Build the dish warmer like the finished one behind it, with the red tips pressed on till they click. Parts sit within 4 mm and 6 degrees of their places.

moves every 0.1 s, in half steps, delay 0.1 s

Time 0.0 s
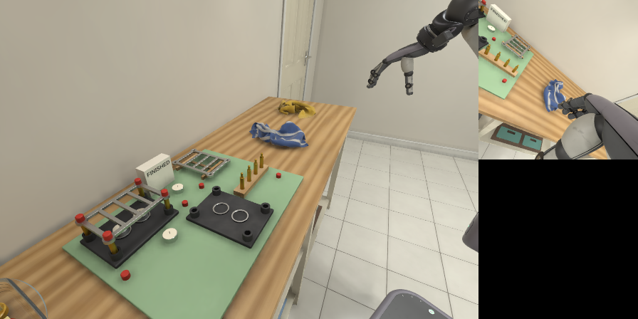C531 R599541408500600500439500579081t513490603i518589604m503590605r489590602e671546393

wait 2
Re507492504
Re513486510
Re520478514
Re523472517
Re525466517
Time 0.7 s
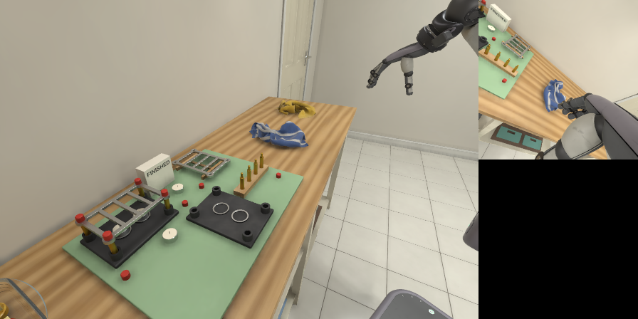C531 R599541408500600500439500579081t513490603i518589604m503590605r489590602e672544394

Re528460520
Re528458520
R501502499e530454521
Re528452520
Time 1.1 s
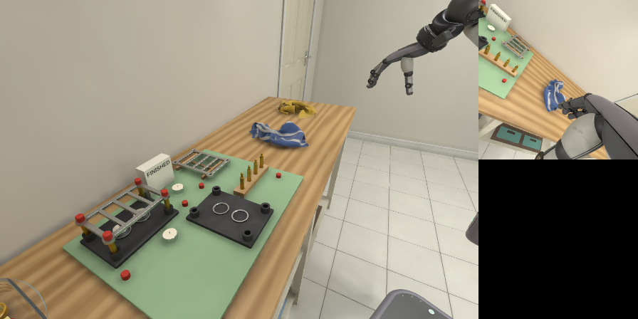C531 R599541408500600500439500579081t513490603i518589604m503590605r489590602e677538397

Re527448521
Re524446521
Re523446520
R499500499e520446517
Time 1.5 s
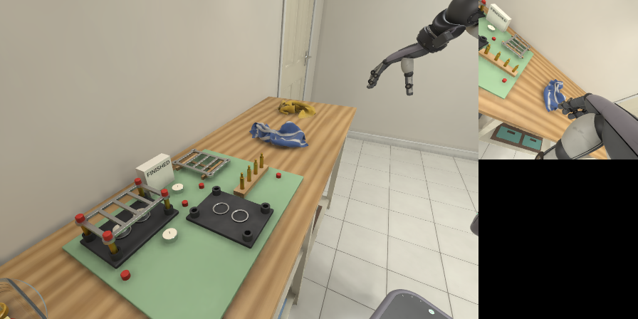C531 R599541408500600500439500580081t513490603i518589604m503590605r489590602e681530400

Re517446517
Re517446517
Re514446517
R500500500e513446516
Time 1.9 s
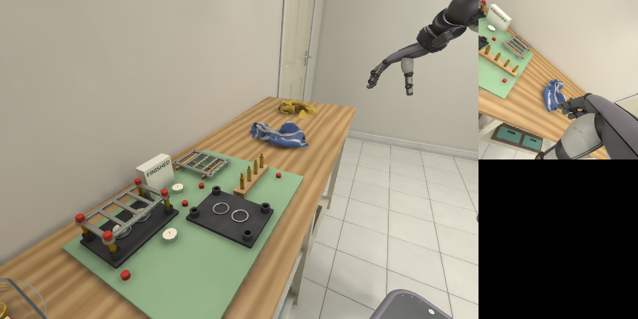C531 R599541408500600500439500579081t513490603i518589604m503590605r489590602e685521403

Re511446514
Re510446513
Re508446511
Re507446510
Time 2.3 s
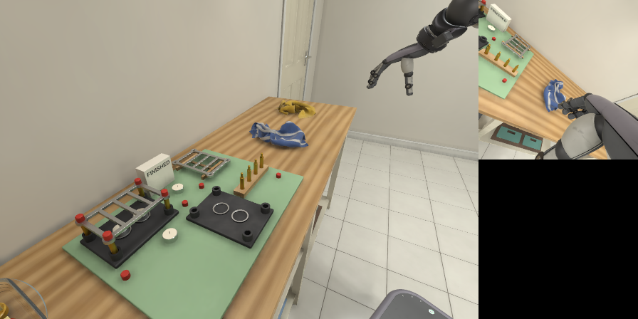C531 R599541408500600500439500580081t513490603i518589604m503590605r489590602e687512406

Re504448510
Re503448508
Re501448507
Re500448506
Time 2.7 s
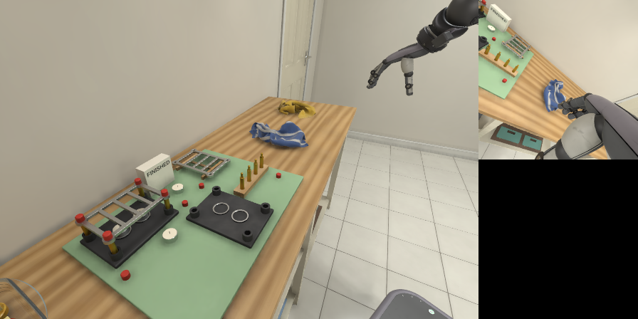C531 R599541408500600500439500579081t513490603i518589604m503590605r489590602e687503407

Re499450507
R501498499e497456506
Re499464504
R500498500e497470503
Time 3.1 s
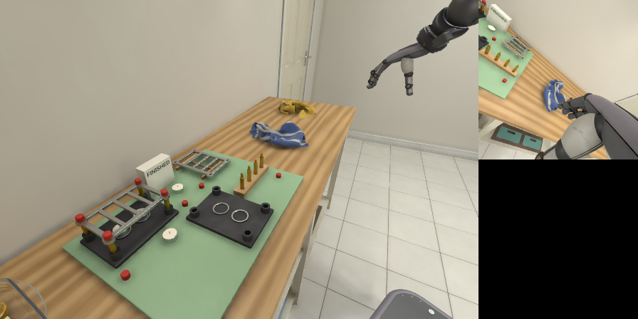C531 R599541408500600500439500579081t513490603i518589604m503590605r489590602e687494408

Re497476503
hold
Re497486500
hold
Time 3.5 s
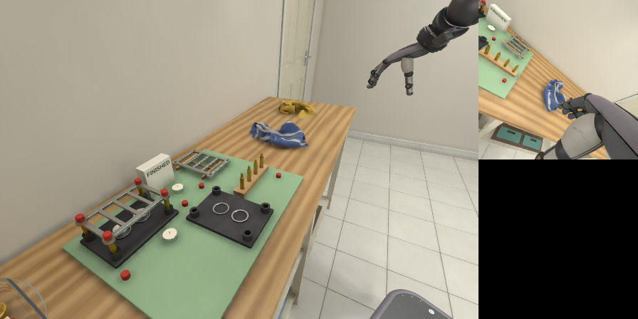C531 R599541408500600500439500579081t513490603i518589604m503590605r489590602e687490409

hold
hold
hold
B500501501
B503505506
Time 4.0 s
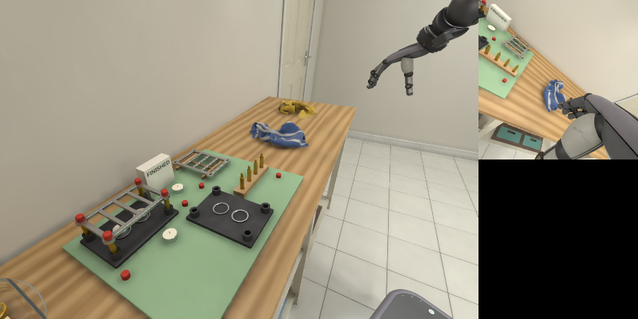C531 R599541408500600500439500579081t513490603i518589604m503590605r489590602e687489409

B508513515
B514523526
B519532537
R489502497 B523540546
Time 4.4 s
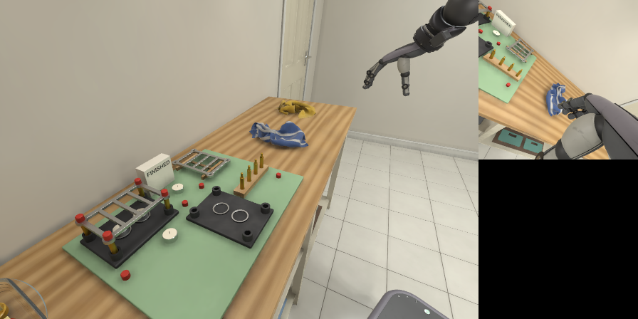C531 R592541404499600500436499577081t513490603i518589604m503590605r489590602e679489408

B526547554
B529553561
B531558566
B533561570
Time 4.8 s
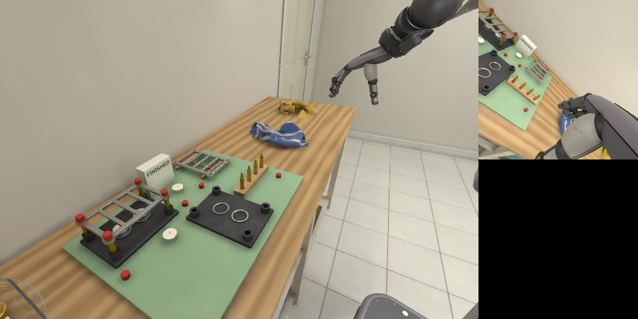C531 R563541386499600500425500567081t513490603i518589604m503590605r489590602e648489403

B534563572
B534563572
B533562570
B531559567
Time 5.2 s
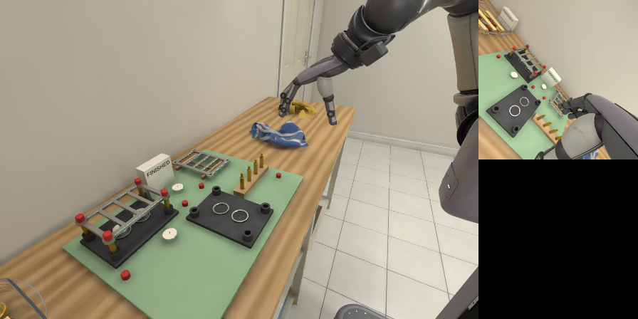C531 R528541355500600500413500550081t513490603i518589604m503590605r489590602e609489389

B530555563
B527549557
B524542549
B519534539
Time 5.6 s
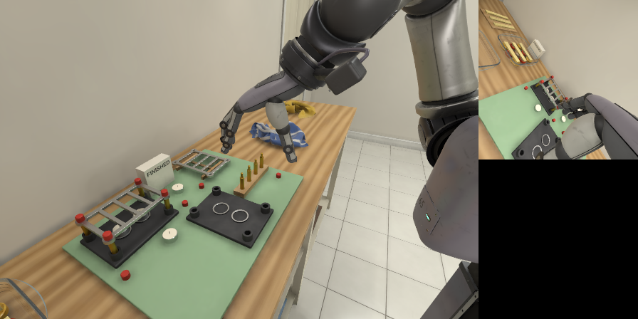C531 R505541324500600500406500535081t513490603i518589604m503590605r489590602e577489370

B515526530
B510517520
hold
hold
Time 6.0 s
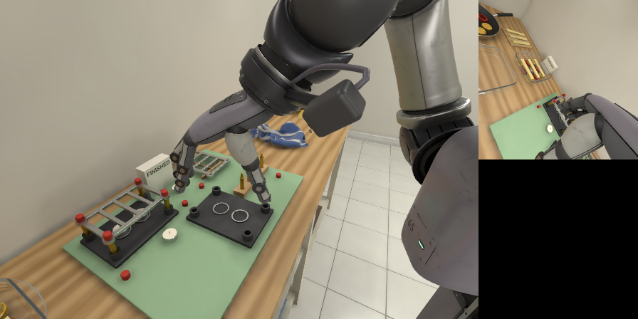C531 R493541302500600500403500525081t513490603i518589604m503590605r489590602e562489357

hold
hold
hold
hold
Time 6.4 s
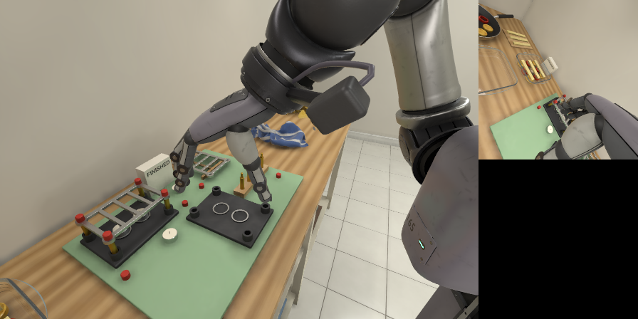C531 R494541302500600500403500524081t513490603i518589604m503590605r489590602e562489357

hold
Rr500495501
Ri501500500m501500500r500472498
Ri502500500m502500500r501448478
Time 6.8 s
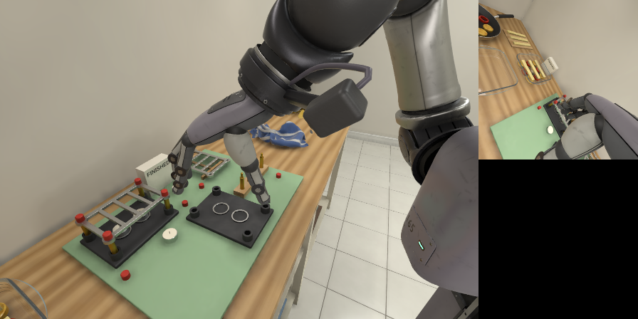C531 R493541302500600500403500524081t513490603i518589604m503590605r489589602e562489357

Rr502453460
Rr501475458
Rr500493477
Rr501499492
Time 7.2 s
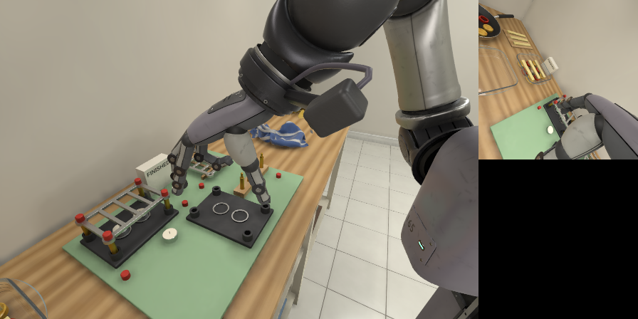C531 R493541302500600500403500524081t513490603i520589604m505590605r491534566e562489357

Rr500500496
hold
R496498499500500503500
R487494499497500508500
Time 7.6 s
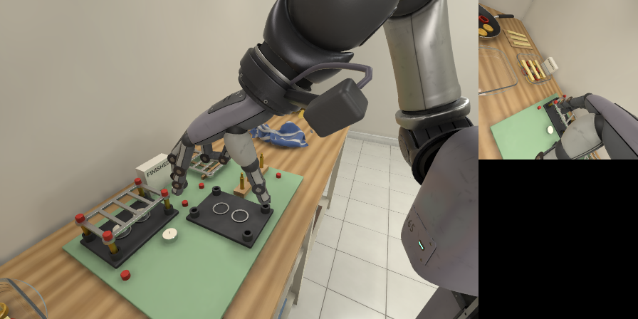C531 R493541302500600500403500524081t513489603i520589604m505590605r491534557e562489357

R476488498494498514500e496504510
R466484500490498521500e493506516
R455478500487496527500e490508521
R448472498484494532500e490508524
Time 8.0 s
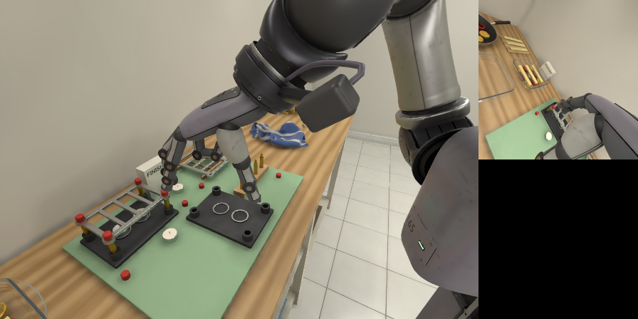C531 R490539302493600497403494524081t513489603i520589604m505590605r491534556e561489358

R441464494481492538500e489510525
R436458493477488542500e489512531
R436450490474484545500e489514534
R441446488473480547500e487518538
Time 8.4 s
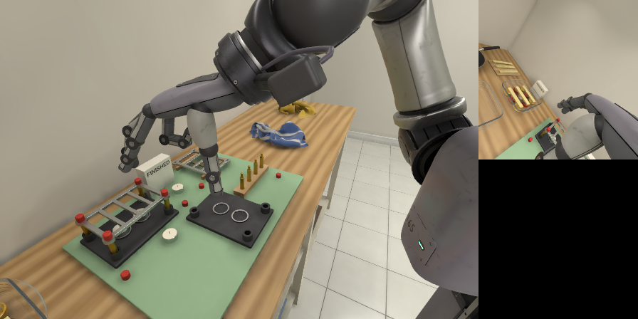C531 R479534301473595487405476521081t513489603i520589604m505590605r491534556e559491363

R448442484471474548500e487520541
R458444480471468545500e486524545
R470446476473460544500e486526548
R485454476476456541500e486528548
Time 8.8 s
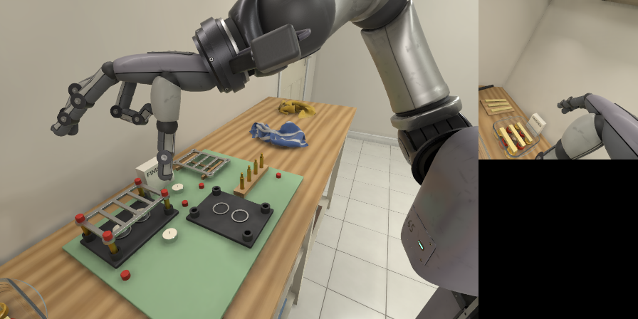C531 R469524298452581467412454514081t513489603i520589604m505590605r491534556e557494369

R499464476479450535500e487530549
R516478479484446530500e488534551
R528494483491442523500e490536552
R538514490500442517500e490538552
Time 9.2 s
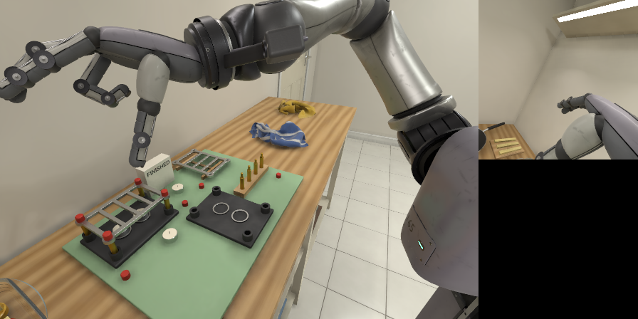C531 R468517294449565444422437498081t513489603i520589604m505590605r491534556e555499377

R544534499508444511500e493540552
R547554510518448504500
R547572524527452499500
R545588537533458493500e501540547
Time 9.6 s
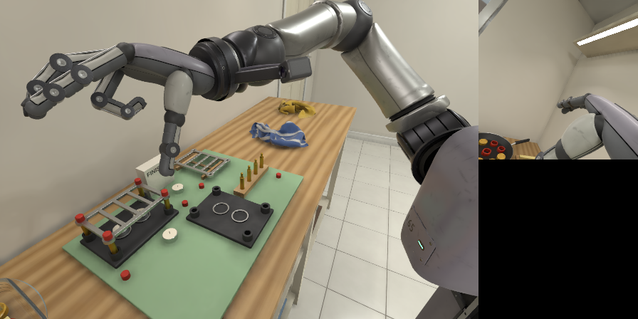C531 R475521293464563431432432473081t513489603i520589604m505590605r491534556e554505386

R541600550540464489500e503540545
R532610564545474486500e504542544
R524614575550482485500e507538538
R518612584551490483500e510536535
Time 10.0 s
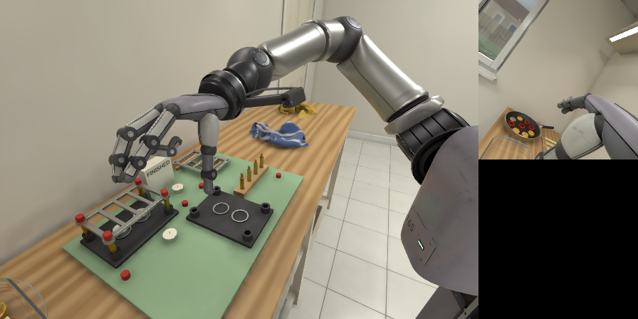C531 R483538301483578440438444445081t513489603i520589604m505590605r491534556e554512394

R514608591551496483500e510532533
R508600593551502486500e510530530
R505592593548506489500e510528527
R501580589545510489500e511524523
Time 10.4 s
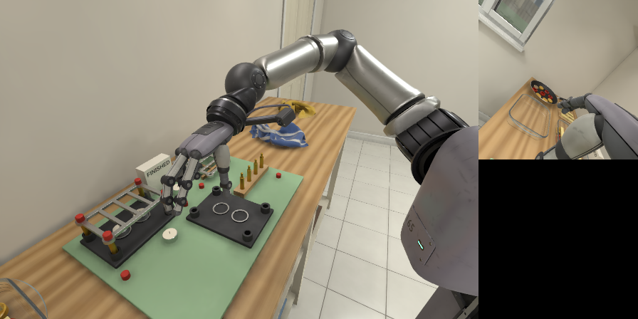C531 R486557317494593464436468430081t513489603i520589604m505590605r491534556e556518400

R501568583541512490500e510522518
R498556575534514492500e510518516
R498546564528514494500e508516514
R498534552524512496500e506512511
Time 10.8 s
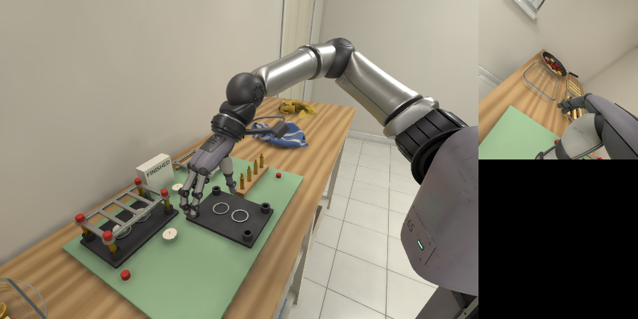C531 R486570332498599487430490429081t513489603i520589604m505590605r491534556e558522403

R501524538520508497500e504508507
R500514523
R500506511506502500500
hold
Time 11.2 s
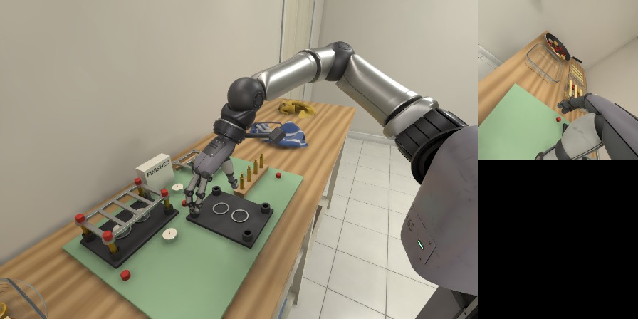C531 R486575340500600499426499433081t513489603i520589604m505590605r491534556e559524405

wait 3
R501500496
R493504499t500507501i500490501m500493500
R476510504501502499500t500512501i500485501m500488500
R455524514t500513501i500487500m500488500
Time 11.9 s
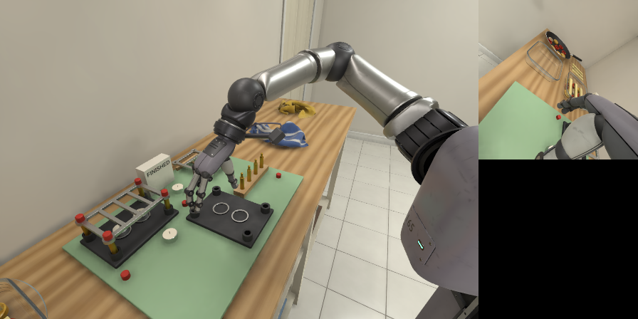C531 R486575341500600500426500433081t513491604i520586605m505588605r491534556e559524405

R433542521500504500500t500512500i500491500m500488500
R422562526500504500500t500505500m500495500
R415574528500506500500t500505500m500495500
R412580528501506501500t500506500i500498500m500498500r500500499e442554476
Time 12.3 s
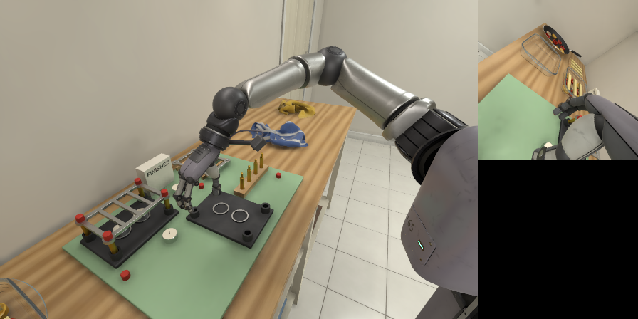C531 R478580344500600500425500434056t513505605i520572605m505574605r491534556e553527403

R412584528501506501500t501519498i500492499m500492499r500500498
R415582528501506501500t500505500i500497500m500497500r500500499
R422578526501506501500t500496500i500502500m500499500
R435570522501506501500m500502500r500500501
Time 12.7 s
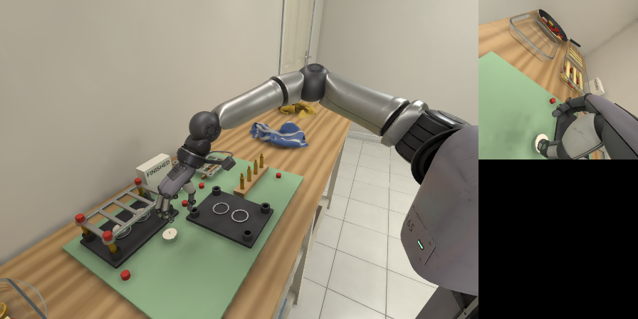C531 R462595350501600500422501437036t513518604i520566605m505568605r491534555e543536398

R450562515
R467546510m500501500
R484526504
hold
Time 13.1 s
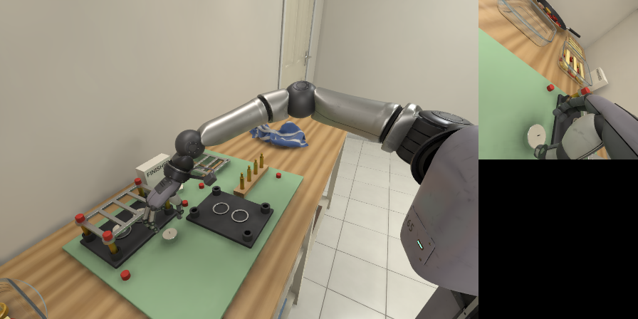C531 R452607353501600500421501439048t513509604i520570605m505570605r491534555e537544393

hold
hold
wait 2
R501496496
hold
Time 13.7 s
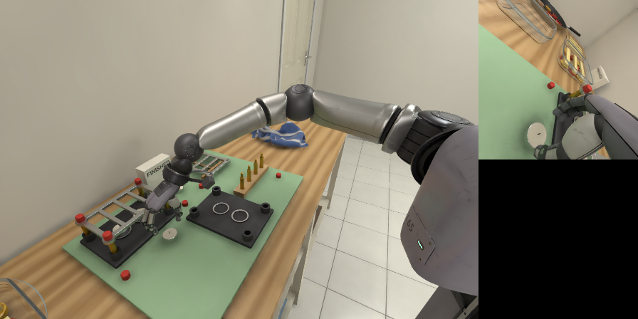C531 R451608354500600501421501439049t513509604i520570605m505570605r491534555e536545392

hold
R503496497
hold
hold
hold
